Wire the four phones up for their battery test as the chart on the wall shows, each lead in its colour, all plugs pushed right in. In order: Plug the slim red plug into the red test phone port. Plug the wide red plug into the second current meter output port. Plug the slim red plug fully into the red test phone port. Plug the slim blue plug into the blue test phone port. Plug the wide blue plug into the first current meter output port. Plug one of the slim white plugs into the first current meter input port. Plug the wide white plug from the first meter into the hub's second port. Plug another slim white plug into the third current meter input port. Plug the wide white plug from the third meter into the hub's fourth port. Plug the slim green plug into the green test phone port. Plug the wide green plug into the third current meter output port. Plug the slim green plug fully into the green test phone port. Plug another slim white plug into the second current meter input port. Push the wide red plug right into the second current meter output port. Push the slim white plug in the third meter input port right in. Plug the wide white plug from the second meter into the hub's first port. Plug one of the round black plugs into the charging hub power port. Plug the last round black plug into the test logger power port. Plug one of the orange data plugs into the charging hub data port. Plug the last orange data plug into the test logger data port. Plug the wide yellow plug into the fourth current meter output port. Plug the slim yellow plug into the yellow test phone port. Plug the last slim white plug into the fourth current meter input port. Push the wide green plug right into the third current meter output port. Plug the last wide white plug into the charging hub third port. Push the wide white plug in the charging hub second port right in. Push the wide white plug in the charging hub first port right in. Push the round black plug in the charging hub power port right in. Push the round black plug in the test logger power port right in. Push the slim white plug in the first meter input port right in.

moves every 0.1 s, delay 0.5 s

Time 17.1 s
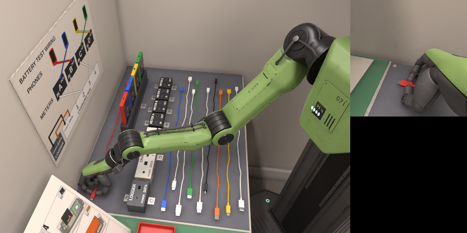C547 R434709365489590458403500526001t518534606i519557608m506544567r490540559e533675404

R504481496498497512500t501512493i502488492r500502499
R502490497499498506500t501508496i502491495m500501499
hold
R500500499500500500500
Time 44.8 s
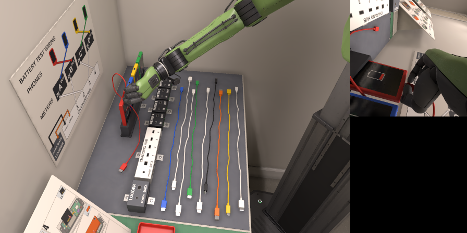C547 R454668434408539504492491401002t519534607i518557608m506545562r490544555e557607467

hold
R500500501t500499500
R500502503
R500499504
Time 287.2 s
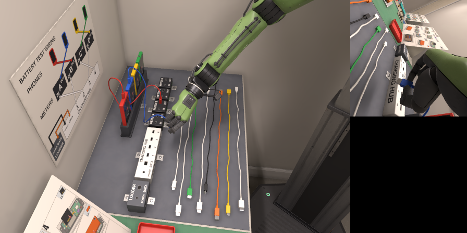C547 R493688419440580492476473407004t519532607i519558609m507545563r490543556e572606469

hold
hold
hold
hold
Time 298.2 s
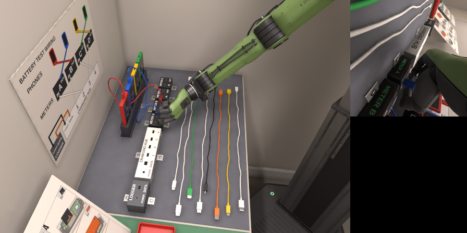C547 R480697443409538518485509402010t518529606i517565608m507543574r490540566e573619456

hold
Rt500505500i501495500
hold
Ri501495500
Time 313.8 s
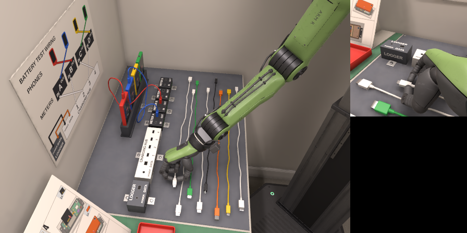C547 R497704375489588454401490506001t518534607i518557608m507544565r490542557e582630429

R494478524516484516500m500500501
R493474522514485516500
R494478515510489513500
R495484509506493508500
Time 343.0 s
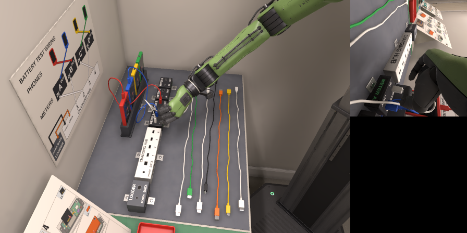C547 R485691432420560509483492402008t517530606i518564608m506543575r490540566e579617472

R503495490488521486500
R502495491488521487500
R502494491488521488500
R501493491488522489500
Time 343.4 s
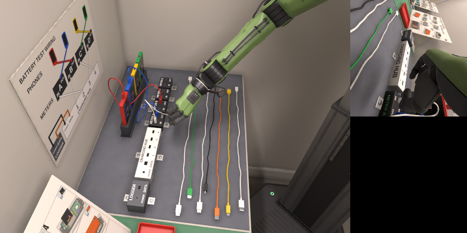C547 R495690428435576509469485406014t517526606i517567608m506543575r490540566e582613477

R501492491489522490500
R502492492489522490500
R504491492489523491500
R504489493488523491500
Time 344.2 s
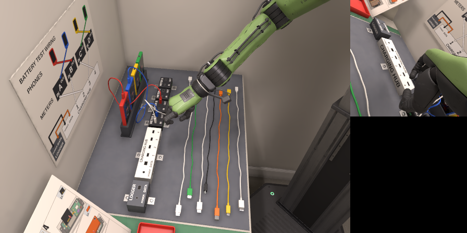C547 R498686421475597506415481452014t517526606i517567608m506543575r490540566e581614475

R505494498495512497500
R503497499497506499500
hold
R500500500500500500500
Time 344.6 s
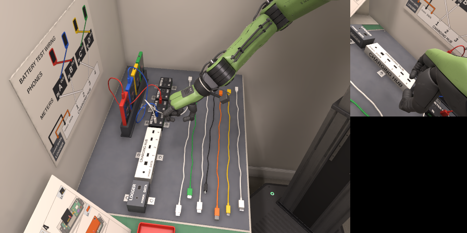C547 R501681417487599496402486488014t517526606i517567608m506543575r490540566e581615474

hold
B500500499
B502500492
B506500479
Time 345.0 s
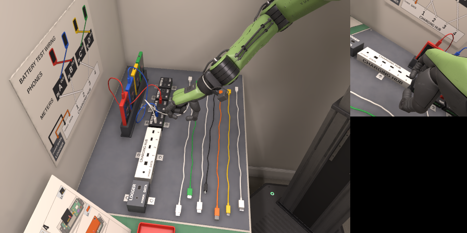C547 R503678416490599489401491508014t517526606i517567608m506543575r490540566e581616474

R500500500 B510500463
B513499450
R500500501 B516499439
B518499432
B519499428
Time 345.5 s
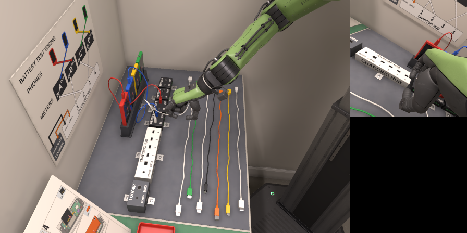C547 R503678418490599489401491510014t517526606i517567608m506543575r490540566e581616474

B520499426
B519499428
B518499433
B515499443
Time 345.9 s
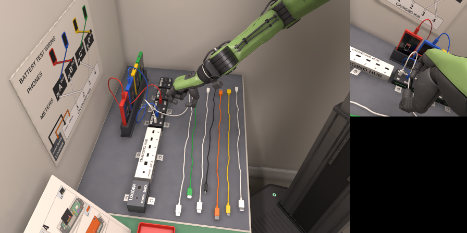C547 R503678436488599491404491525014t517526606i517567608m506543575r490540566e588615479

B512499455
B508499469
B504500484
R499500499
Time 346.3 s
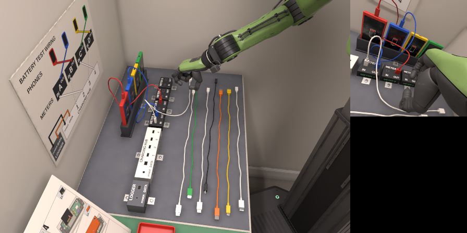C547 R508678459487599493411491545014t517526606i517567608m506543575r490540566e601615484

hold
hold
hold
hold
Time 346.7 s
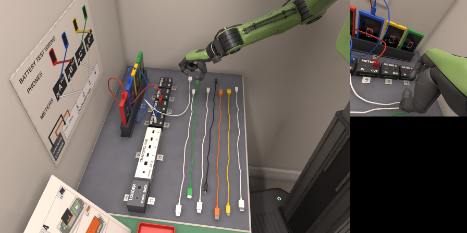C547 R513678472486599495417491555014t517526606i517567608m506543575r490540566e609615485

R500502500
R500509500e500509500
R500517500e500518500
R500524499e500523499
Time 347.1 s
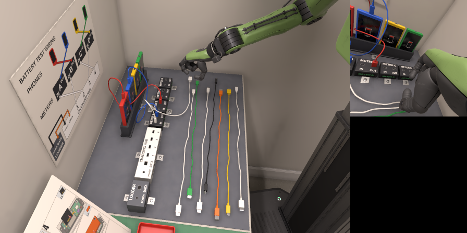C547 R513678472486599495417491556014t517526606i517567608m506543575r490540566e610616485

R500527500e500525497
R500526500e500524498
R500523499e500523499
R501520499e500521501
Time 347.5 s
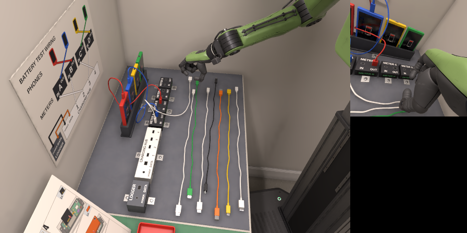C547 R513681472486599495417491555014t517526606i517567608m506543575r490540566e609617485

R501514500e500516504
hold
R500501500
hold
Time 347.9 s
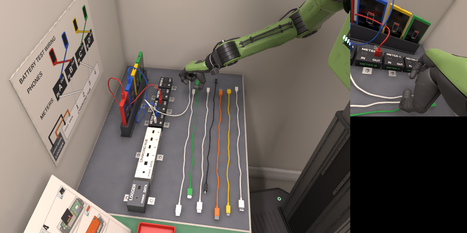C547 R513692472486599495417491555014t517526606i517567608m506543575r490540566e609628484

R500501499
hold
R499501501500501500500
R499501507499506499500
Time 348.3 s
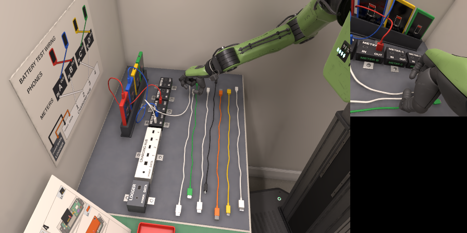C547 R513697473486599495417491555014t517526606i517567608m506543575r490540566e609634485

R498502513498513499500
R496503520497520499500
R495503525496525500500
R496502526496527501500
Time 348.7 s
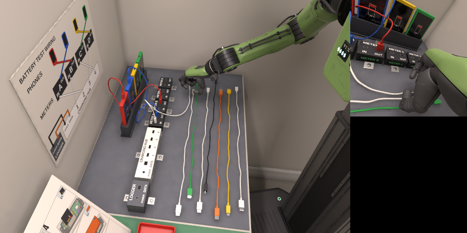C547 R513697472486599495417491556014t517526606i517567608m506543575r490540566e609634485

R497501525496527502500
R497500523496527502500
R498500522497528503500
R499499520497528503500
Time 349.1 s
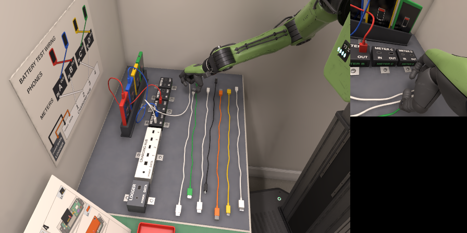C547 R512698479486599495432494573014t517526606i517567608m506543575r490540566e607635484

R500498519498527504500
R500498517498527504500
R501499516498527504500
R501498514499527504500
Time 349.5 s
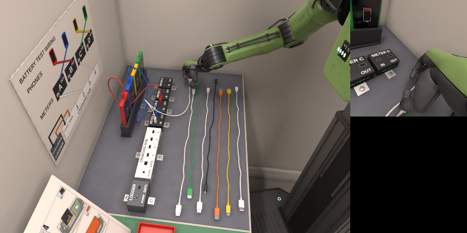C547 R511699489481598495466498594014t517526606i517567608m506543575r490540566e601637483

R502498512499527504500
R503498511500527505500
R503498509500527505500
R504499507501527504500
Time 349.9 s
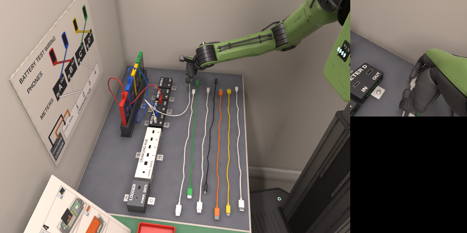C547 R510699497474597500507502600014t517526606i517567608m506543575r490540566e595639481

R504500505501528503500
R504500504501528502500
R503500502502527502500
R504501499502527501500
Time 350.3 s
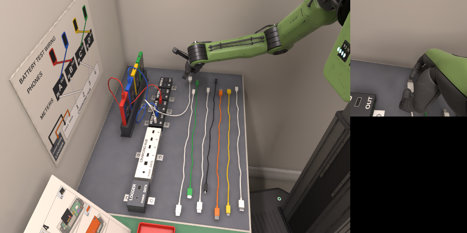C547 R511698502469594511545504589014t517526606i517567608m506543575r490540566e588641478

R504503496502527499500
R503507493501527497500
R502510491500524495500
R502509491499517494500
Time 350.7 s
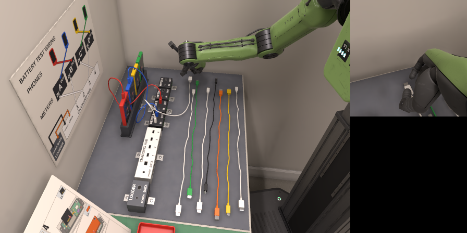C547 R512698505472593524577506563014t517526606i517567608m506543575r490540566e580642473

R502507494498509495500
R501504497
hold
hold
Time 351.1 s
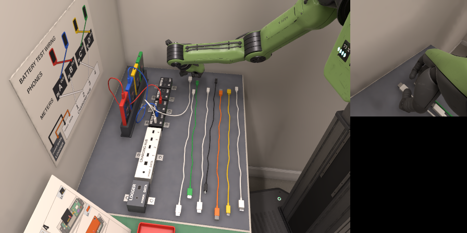C547 R514700503486593535596504528014t517526606i517567608m506543575r490540566e568642467

hold
hold
hold
hold
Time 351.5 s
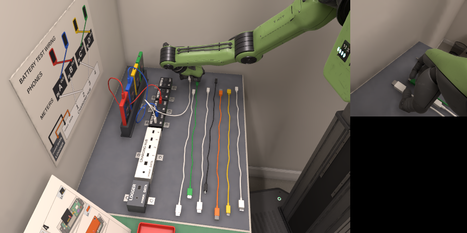C547 R515703501495594534599499516014t517526606i517567608m506543575r490540566e560640463

R500500501
R500502502500500500500
R499503504
R499503504
R499503504
R499504504499500500500
R499504505
R499504503
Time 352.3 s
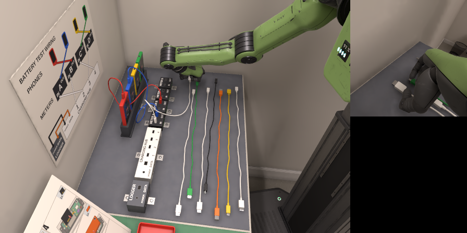C547 R515703501495594534599499517014t517526606i517567608m506543575r490540566e560640463

R500505501
R500505500
R500505500499500500500
R499506499
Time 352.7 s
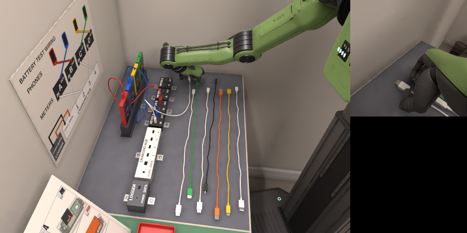C547 R515705503495594533599499517014t517526606i517567608m506543575r490540566e558639463

R499506499
R500506500500501500500
hold
R500502500500500500500
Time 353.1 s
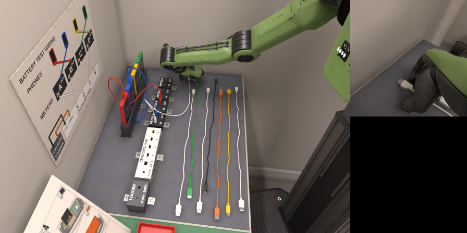C547 R515707504495594532599500516014t517526606i517567608m506543575r490540566e557638463

hold
hold
Rt500505500i500495500
hold
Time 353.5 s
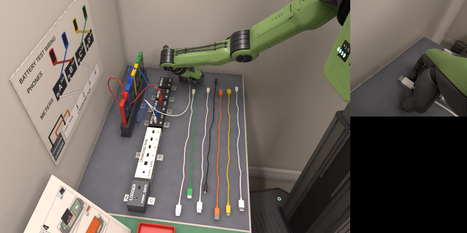C547 R515709504495595531599500516014t517526606i517567608m506543575r490540566e555637462

hold
Ri501495500
hold
Rt500502500i501495500
Rt500503500i500495500
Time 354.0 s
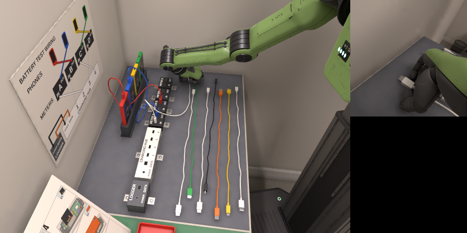C547 R515710504494595531599501516012t517528606i517566607m506543575r490540566e555637462

Rt500501500i500499500
Rt500506497i501493496m500500498r500500499
Rt501513493i502488492m500500497r500500497
Rt502517491i503484490m500500497
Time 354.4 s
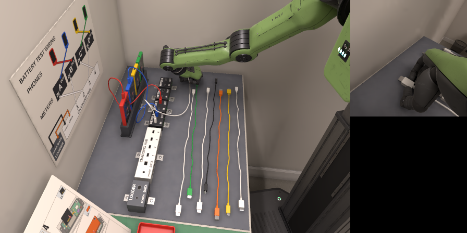C547 R515710504494595531599501516006t518531606i518561608m506543575r490540566e555637462

Rt502516492m500500497r500500497
Rt502517491i504483490m500500497r500500497
Rm500500497
Rm500500497r500500497
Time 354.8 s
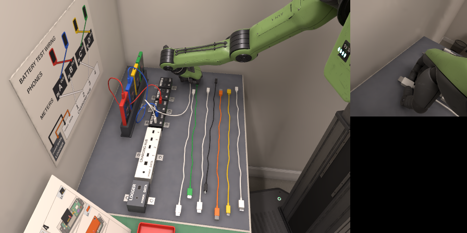C547 R515710504494595531599501516004t518532606i518560607m506543574r490541565e555637462

hold
Rm500500497r500501497
R501500501
R501494505500497498500m500500497r500501498
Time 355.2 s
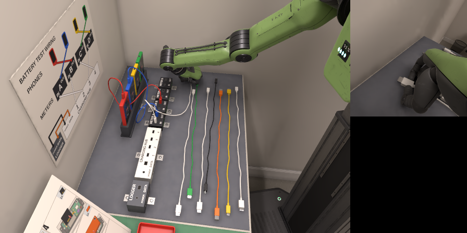C547 R515710504494595531599501516003t518533606i518560607m506543570r490541561e555637462

R501488510499493497500
R501489513498484499500t501513493i503486492m500501498r500501499
R503496512498476500500t501508496i502490495m500501498r500501498
R503499507497472500500t500507497i501491496
R501499501497472500500m500501499r500501499
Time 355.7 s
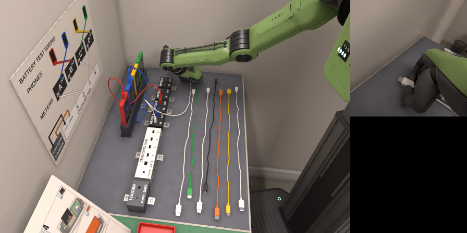C547 R515710504495595531599500516003t518533606i518560607m506543566r490541557e555637462

R499497497498472500500i502491496
R498497493498472499500
R499496488497472498500
R499494485498472498500
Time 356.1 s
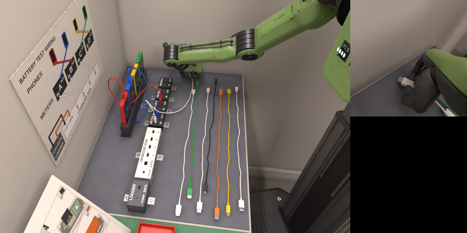C547 R515706509490596527593499537004t518533606i518560608m506544563r490542556e563639467

R499493482498471498500
R498492479498471498500
R498490476499472498500
R499488475499472497500
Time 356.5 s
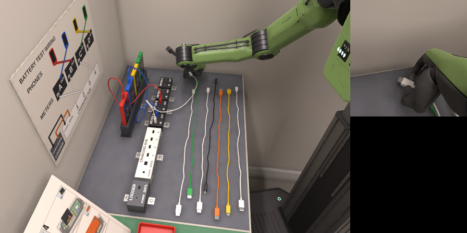C547 R515705507482597517570501572004t518533606i519560608m506545562r490543555e577642472

R499487473500472497500
R499486471500472497500
R499484470501472497500t501508496i501491495r500500501
R498483470502472498500t501510495i501489494
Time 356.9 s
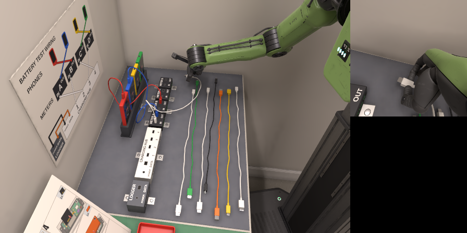C547 R514702500480598505533502594004t518533606i519559608m506545562r490543555e589642476

R498481470503472498500t501512494i502487492
R497479470504472498500t501511494i502488493
R496477471505473498500t501507496i502491495r500500499
R495475471506473499500t501508496
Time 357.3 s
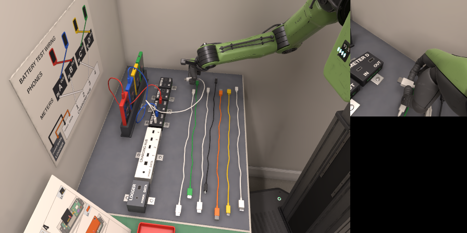C547 R514696488484599498492501600004t517533606i519559608m506545562r490543555e597640479

R493472473508473500500t501507496
R492472476509474500500
R492477482508480501500r500500501
R494484488505487501500
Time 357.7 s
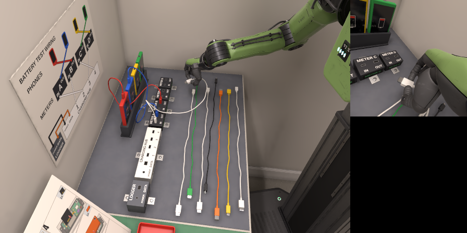C547 R513688476489599496452498588004t518533606i518559608m506545562r490543556e601638481

R497492494503494500500
R499498498501498500500
hold
hold
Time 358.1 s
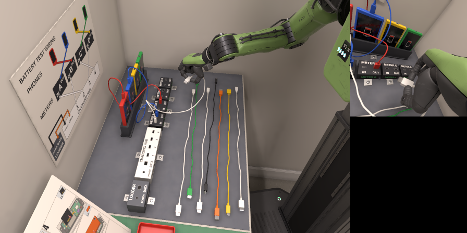C547 R511676465490599504422490561004t518533606i519559608m506545562r490543555e601638482

hold
B500500509
B500500525
R499500499 B500500543
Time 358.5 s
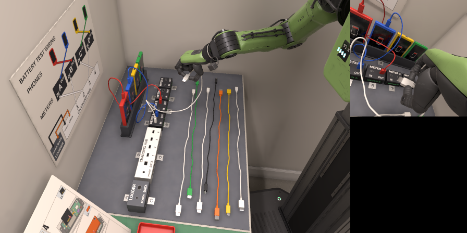C547 R509671462489599508415486551004t518533606i519559608m506545562r490543556e600638482

R499500498 B500500556
R499500498 B500500565
B500500568
R500499499 B500500564
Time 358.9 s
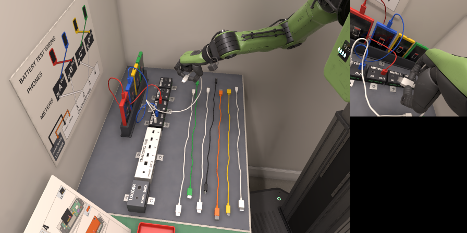C547 R508672460488599508414486549004t518533606i519559608m506545562r490543556e600638482

B500500555
B500500542
B500500525
R501500501
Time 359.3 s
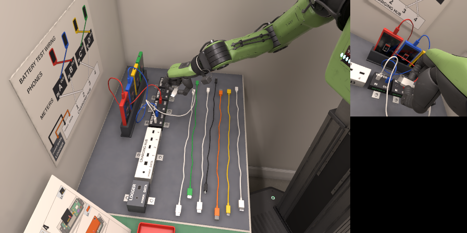C547 R497672439488599505407486534004t518533606i519559608m506545562r490543556e585638477

R501500502
hold
hold
hold
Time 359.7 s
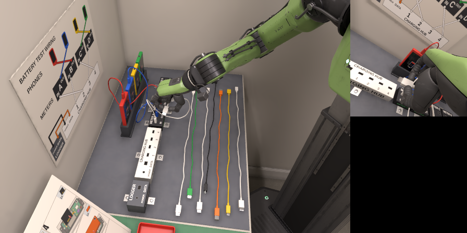C547 R490671420487599504403486520004t518533606i519559608m506545562r490543556e571638469

R500497494501495501500
R500494489503488503500
R500494485505481505500
R501496482507477506500
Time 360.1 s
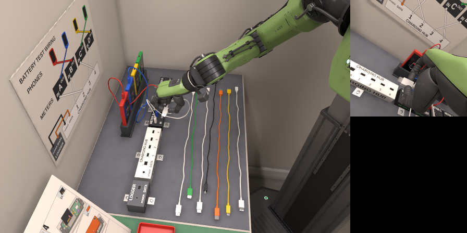C547 R490671420487599503403486519004t518533606i519559608m506545562r490543556e569638469

R501500482509475506500
R501504484510475507500i502490494
R501507486511475507500t500508496
R502508487512476508500t501510495i502489493
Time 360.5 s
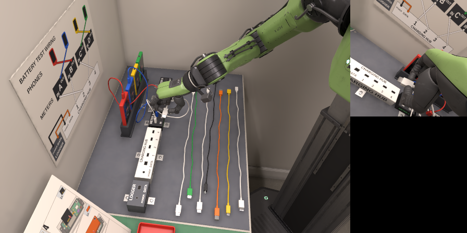C547 R490670417483598505402483507004t518533606i519559608m506545562r490543556e570638469

R501509489512477509500t501512494i502487492
R501510490513477510500t501513493i502485491
R501511491514478511500t502515492i501484490
R501512492514479512500t503517491i500483488
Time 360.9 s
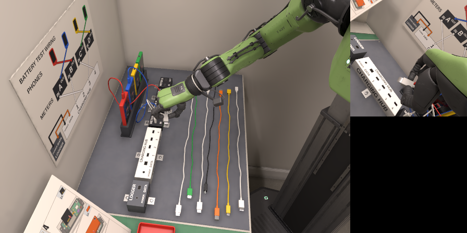C547 R490670410471595510408476469004t518533606i519559608m506545562r490543556e573639469

R502513494514480513500
R502513495514481514500
R502513496515482515500
R502514497515483516500t502515491i503484489
